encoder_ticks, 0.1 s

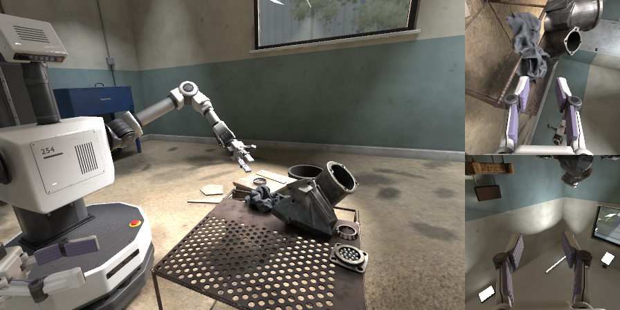R joints 138 37 114 104 -60 8, 627 -272 579, 74 67 0, -67 74 0, 58. L joints 140 54 102 72 -34 -55, 621 395 493, 73 -59 -33, 31 -15 94, 39. Torso joints 126. Camera 957 -412 814, -43 85 -30, 90 43 -6
3616,2473,3340,3236,1369,2144,58,3640,2664,3213,2863,1666,1420,39,126

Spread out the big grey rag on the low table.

3616,2473,3340,3236,1368,2144,58,3608,2561,3313,3277,1709,1267,26,126
